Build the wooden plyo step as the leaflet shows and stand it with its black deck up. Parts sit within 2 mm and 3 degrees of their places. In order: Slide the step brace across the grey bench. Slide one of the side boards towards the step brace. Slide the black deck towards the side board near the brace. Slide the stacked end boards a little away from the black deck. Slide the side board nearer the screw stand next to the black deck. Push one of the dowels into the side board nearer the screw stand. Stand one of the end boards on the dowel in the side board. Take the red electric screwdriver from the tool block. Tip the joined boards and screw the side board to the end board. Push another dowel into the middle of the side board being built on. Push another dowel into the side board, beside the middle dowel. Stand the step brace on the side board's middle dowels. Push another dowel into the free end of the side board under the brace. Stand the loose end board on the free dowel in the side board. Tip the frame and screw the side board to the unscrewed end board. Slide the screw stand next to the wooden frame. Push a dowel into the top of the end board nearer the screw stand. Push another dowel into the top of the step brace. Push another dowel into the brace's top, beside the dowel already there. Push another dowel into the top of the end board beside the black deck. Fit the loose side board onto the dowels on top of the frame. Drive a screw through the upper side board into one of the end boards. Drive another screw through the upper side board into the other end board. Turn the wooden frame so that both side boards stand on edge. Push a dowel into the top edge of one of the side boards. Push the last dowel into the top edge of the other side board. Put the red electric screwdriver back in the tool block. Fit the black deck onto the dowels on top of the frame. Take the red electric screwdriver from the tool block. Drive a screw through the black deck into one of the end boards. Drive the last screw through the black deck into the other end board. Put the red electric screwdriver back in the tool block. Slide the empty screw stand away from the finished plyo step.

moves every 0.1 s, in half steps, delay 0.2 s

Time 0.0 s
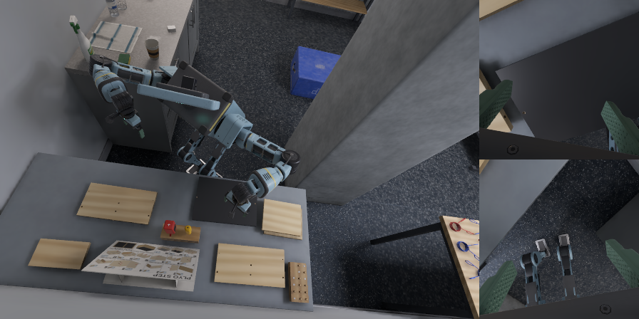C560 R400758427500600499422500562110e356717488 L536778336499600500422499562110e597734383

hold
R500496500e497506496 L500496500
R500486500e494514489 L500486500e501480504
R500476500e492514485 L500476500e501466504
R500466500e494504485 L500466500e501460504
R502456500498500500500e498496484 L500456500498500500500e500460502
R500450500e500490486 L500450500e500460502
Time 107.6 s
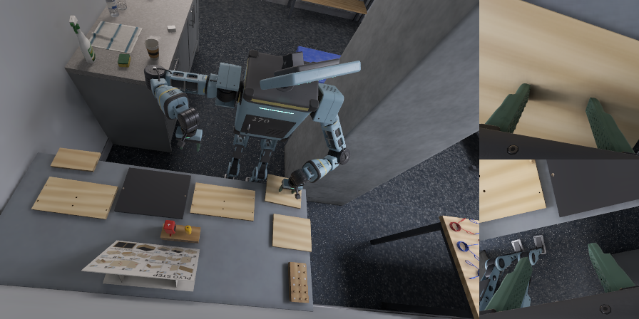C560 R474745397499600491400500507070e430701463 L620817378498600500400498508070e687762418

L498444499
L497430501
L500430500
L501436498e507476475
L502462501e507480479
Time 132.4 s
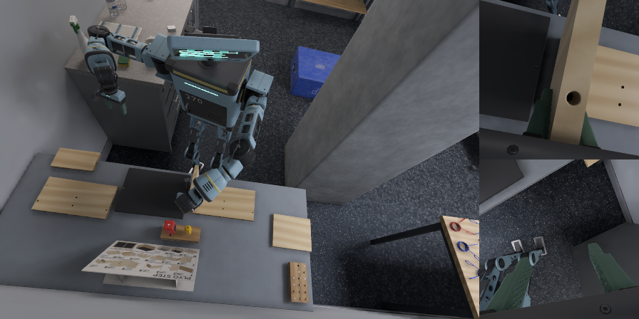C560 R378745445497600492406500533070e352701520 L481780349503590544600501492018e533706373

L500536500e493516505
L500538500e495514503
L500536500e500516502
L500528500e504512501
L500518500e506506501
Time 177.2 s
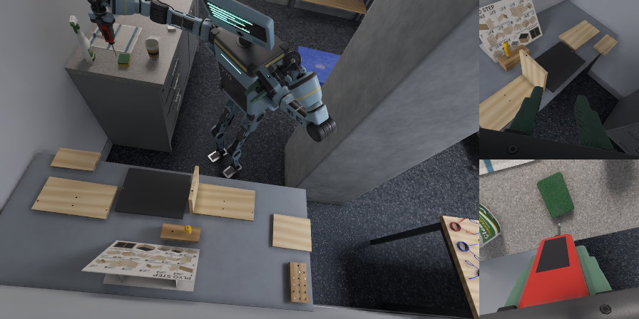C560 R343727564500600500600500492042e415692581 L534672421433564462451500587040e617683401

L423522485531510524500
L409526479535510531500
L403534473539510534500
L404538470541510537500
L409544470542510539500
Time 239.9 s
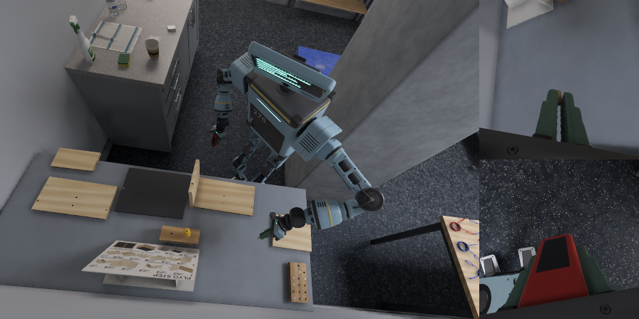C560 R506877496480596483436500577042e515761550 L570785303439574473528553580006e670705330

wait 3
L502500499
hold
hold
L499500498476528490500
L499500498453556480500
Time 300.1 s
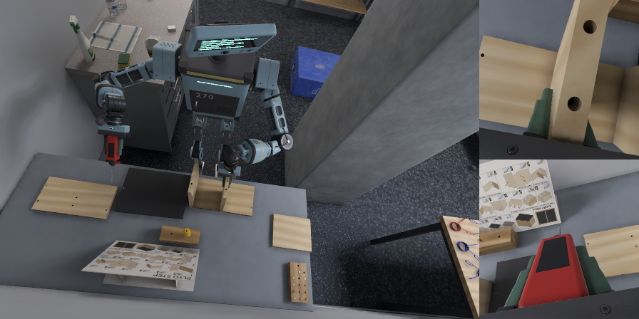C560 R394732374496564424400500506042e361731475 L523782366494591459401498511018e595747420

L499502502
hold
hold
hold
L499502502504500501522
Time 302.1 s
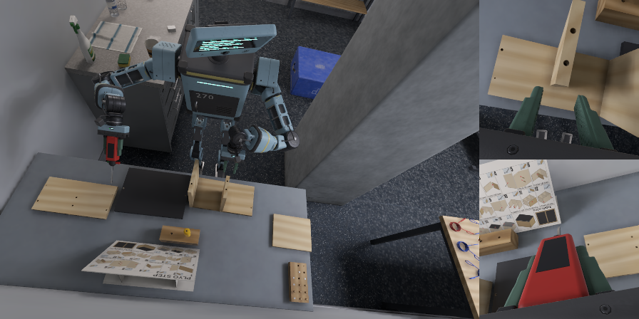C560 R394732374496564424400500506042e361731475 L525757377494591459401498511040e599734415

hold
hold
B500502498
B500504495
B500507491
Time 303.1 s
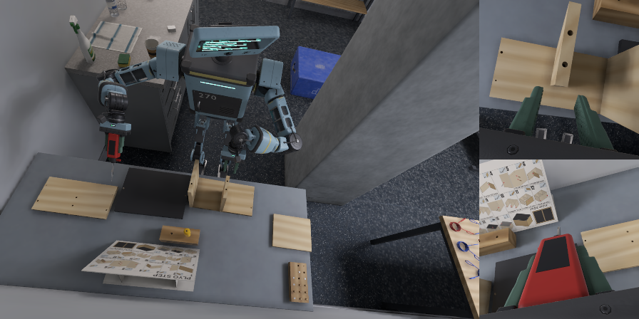C560 R395732379491564424401500511042e367731482 L526756376491591460401498516040e602733409

B500525471
B500528468
B501530466
B501531464
B501533462
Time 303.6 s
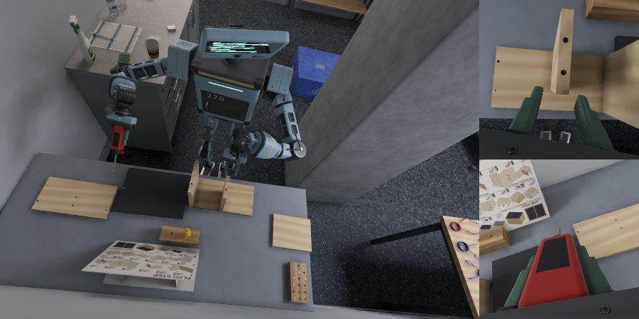C560 R396732390484564425402500521042e377731493 L526756373487591461404498526040e605733400

B501534461
B501536458
B501537457
B501538457
B501538456
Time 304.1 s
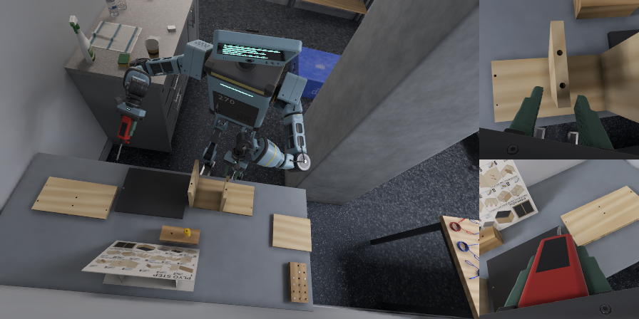C560 R401732406471564429407500537042e402731513 L526756368481591464409498542040e608733379

B501538456
B501539456
B501538456
B501537456
B501537457
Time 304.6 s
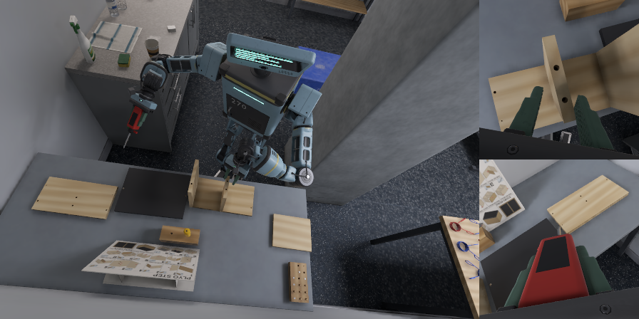C560 R408732420461564434414500551042e422731524 L526756363476591467417498555040e609733364

B501536459
B501535460
B500533462
B500531464
B501529467
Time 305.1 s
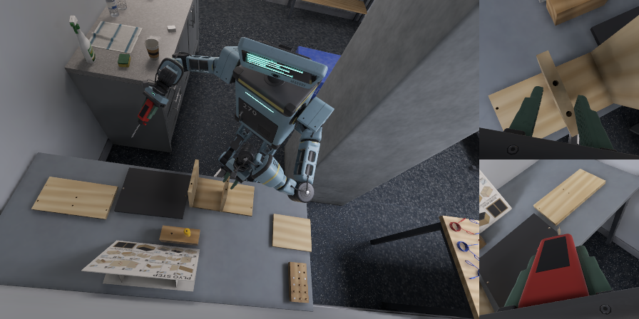C560 R418732435450564442424500565042e453731535 L524756358470591472428498569040e606733342

B501527469
B500524472
B500521475
B500519478
B500517481
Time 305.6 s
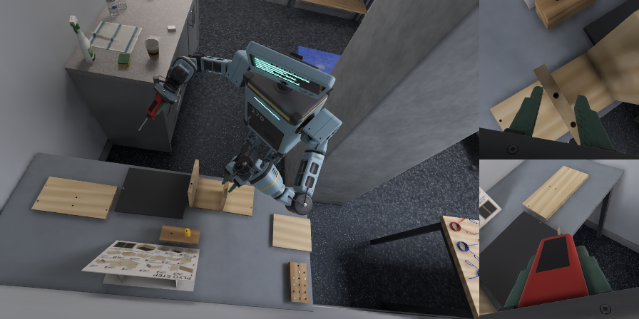C560 R426732442444564448432500573042e470731539 L523757355467591475436498576040e602733332

B500513485
B500510488
B500507492
B500504495
hold
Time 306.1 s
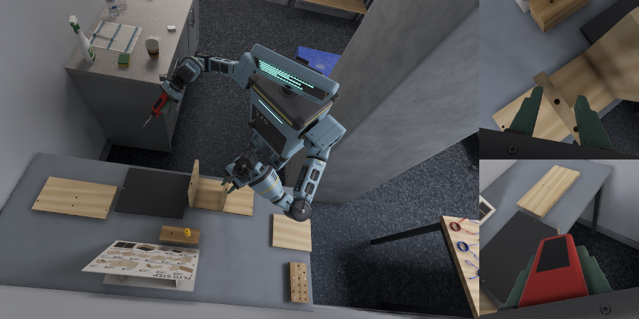C560 R430732447441564452437500577042e482731540 L522756353466591477441498580040e599733324

hold
L516500484502498499480e522484486
L537500464503498496500e549472473
L555500447504496495500e570474473
L567502436506494494500
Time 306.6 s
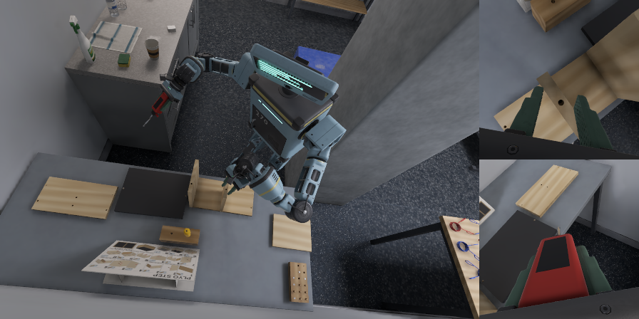C560 R430732447441564452437500578042e482731540 L525756349467592478440498580025e604730321

L572504431506494494500
L573506430505494493500
L575510429507494492500
L573514430508494493500
L574516427506494494500
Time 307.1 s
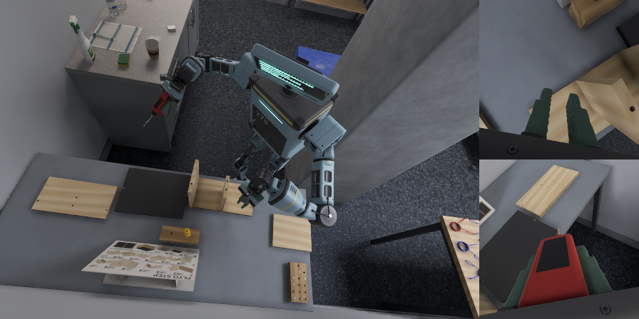C560 R430732447441564452437500578042e483731540 L544758331474595481436497577020e630725316

L572518428505494493500
L573520430505494493500
L573522430506494494500
L573524430506494494500
L572526431505494493500
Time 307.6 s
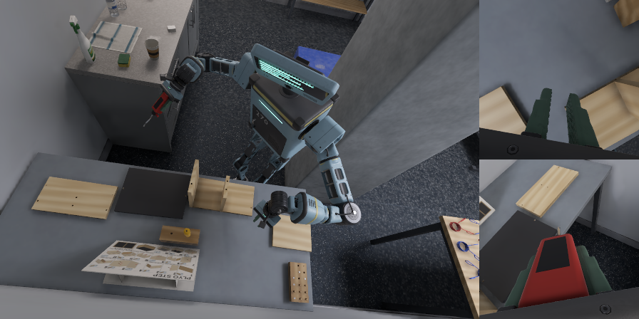C560 R430732447441564452437500578042e483731540 L563762313480597485432497573020e648720318

L572526431505494493500
L572528431505494493500
L572528431505494493500
L573530433506494494500
L573532433506494494500
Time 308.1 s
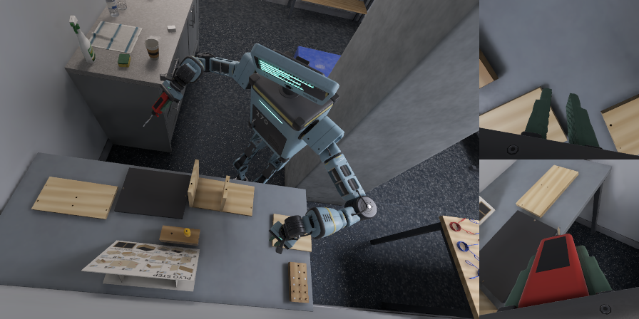C560 R430732447441564452437500578042e483731540 L584771291487599490427498569020e664712323

L569534435503494494500
L570536432503494494500
L568538433505494493500
L567540436505494493500
L567542436504496495500
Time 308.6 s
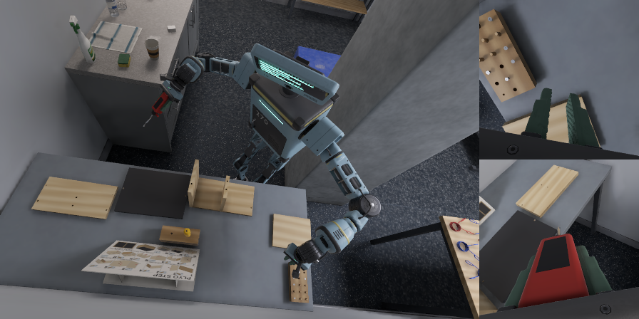C560 R430732447441564452437500578042e483731540 L603780273493600494423498564020e666712324

L566544437504496495500
L564546438505494493500
L556552444503494494500
L546558454502496495500
L528554473
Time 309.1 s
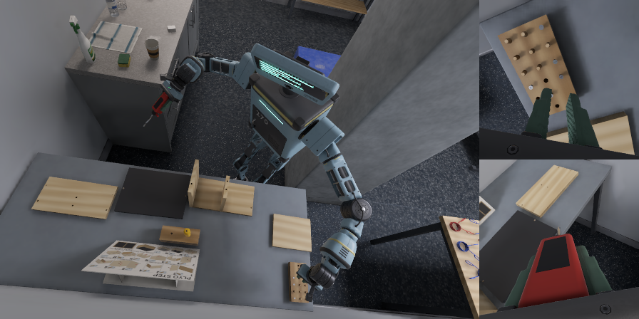C560 R430732447441564452437500578042e483731540 L621794255498600499420499560020e658720322

L511542487
L503524496
hold
L500500500500500500500
hold
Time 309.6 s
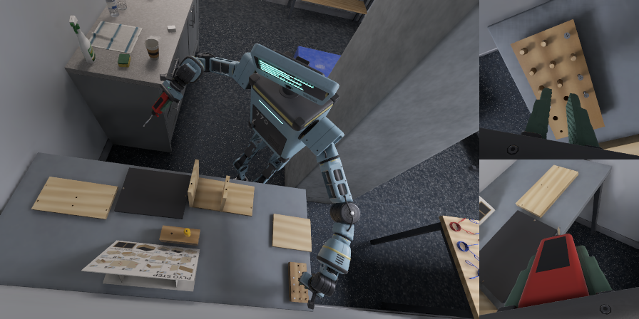C560 R430732447441564452437500578042e483731540 L625803252500600500420500560020e652726321

hold
hold
hold
L497500499
hold
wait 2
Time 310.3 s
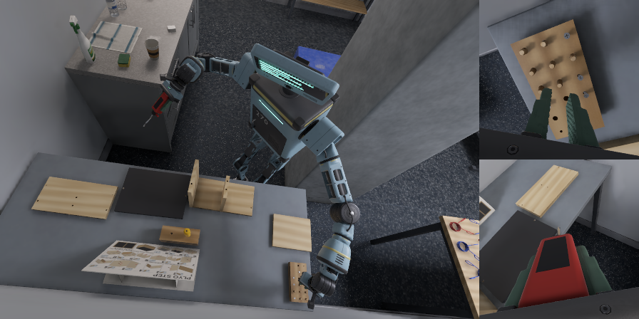C560 R430732447441564452437500578042e483731540 L625803251500600500420500560020e651726321

L499516498e489502497
L498530496
L498534496502500499500
L499532498
L499528498
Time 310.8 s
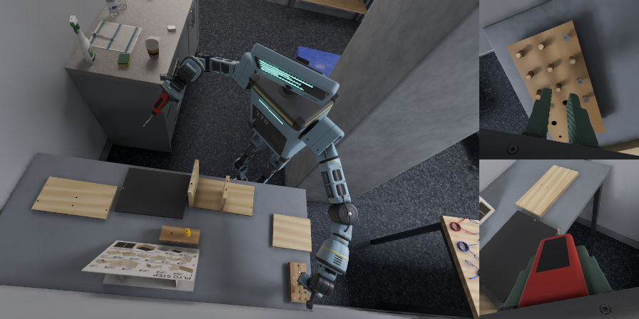C560 R430732447441564452437500578042e483731540 L624807251500600500420500560020e647728320

L502522499
L500512500
hold
hold
L500500500500500500480
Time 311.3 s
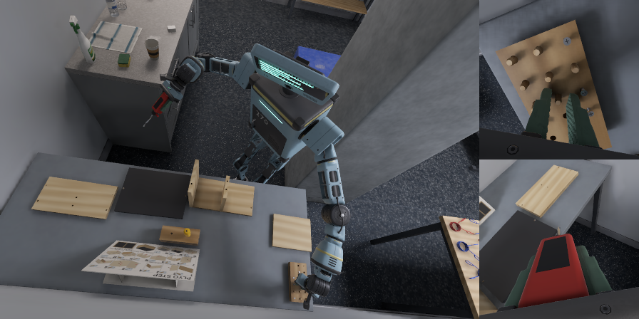C560 R430732447441564452437500578042e483731540 L624813251500600501420500560020e644731320

hold
hold
hold
L500498500
L500484500
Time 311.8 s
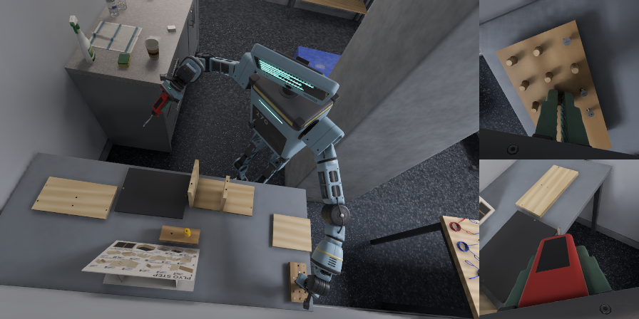C560 R430732447441564452437500578042e483731540 L624813251500600501420500560006e644731320

L501468502
L500454504
L493452513
L477466538500500500500
L460484565
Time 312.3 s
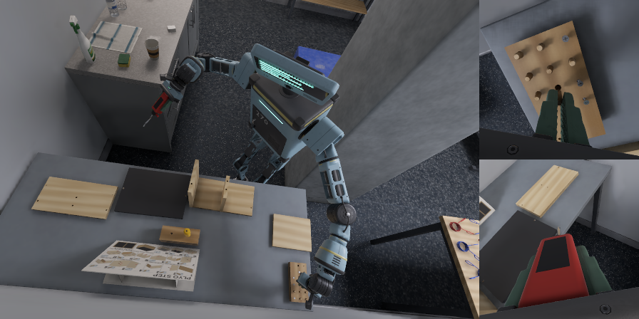C560 R430732447441564452437500578042e483731540 L624804252500600500420500560006e651726320

L451496582
L447498586
L446500589501500502500
L444500590
L444500590
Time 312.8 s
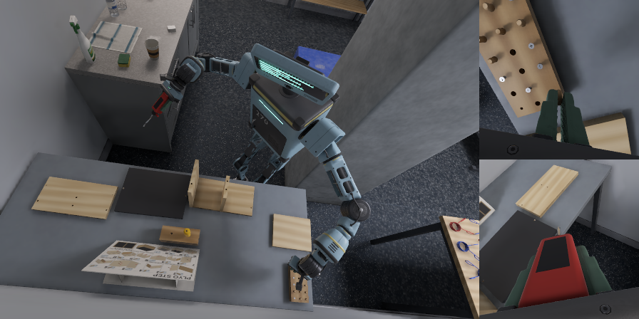C560 R430732447441564452437500578042e483731540 L612801271501600500420501560006e661720323

L445500587
L445500587e496498497
L445500587
L445498587
L446500589500500500500
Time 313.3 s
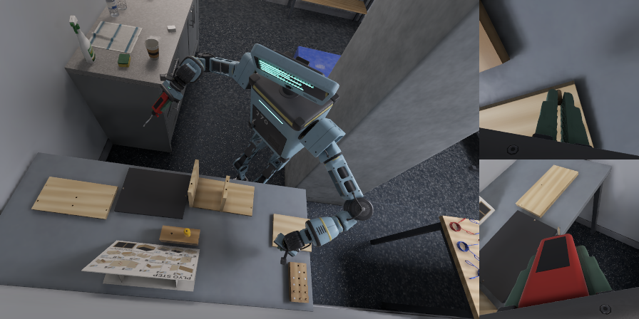C560 R430732447441564452437500578042e483731540 L596801298500600500420500560006e663719324

L445498587
L445498587
L445498587
L445500587
L443500588
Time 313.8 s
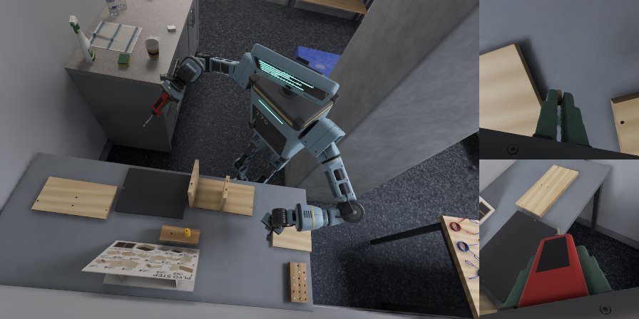C560 R430732447441564452437500578042e483731540 L581801323501600500420500560006e656728323

L445500587498500501500
L450506583e440544503
L453518576e440542508
L469530551e458538511
L486538524e482526510
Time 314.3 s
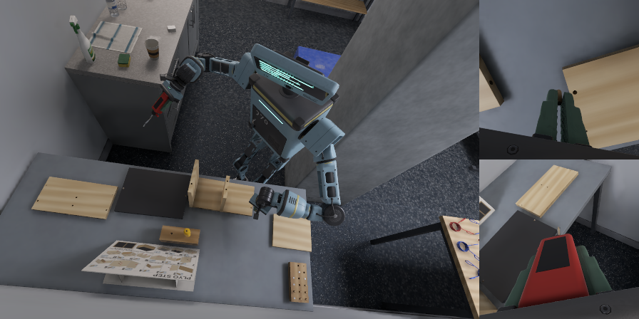C560 R430732447441564452437500578042e483731540 L568802344500600499420501559006e643738323

L498530508
hold
hold
L502500499
hold
hold
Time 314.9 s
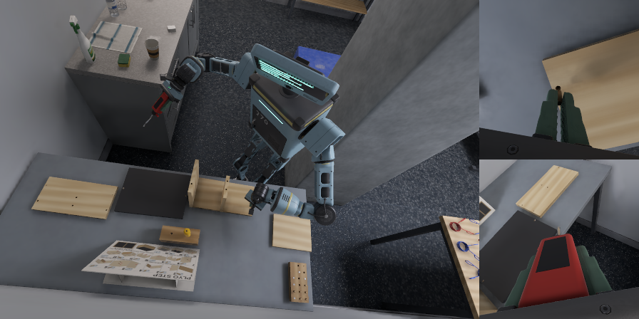C560 R430732447441564452437500578042e483731540 L565808349500600500420500559006e637744325

hold
L502500499
hold
hold
L501510502
L500518504
L500512504
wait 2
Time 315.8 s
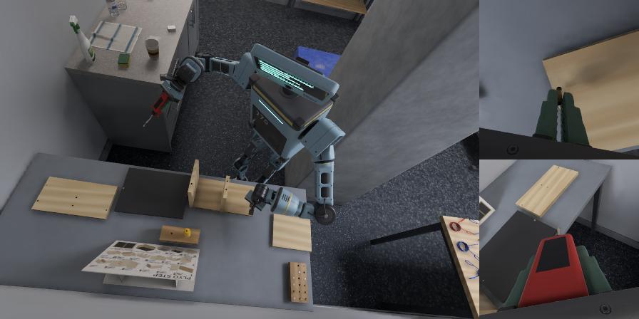C560 R430732447441564452437500578042e483731540 L565810350500600500420501559006e637745325

L502504499
L502508499
L500510500
L500510500
L500512500
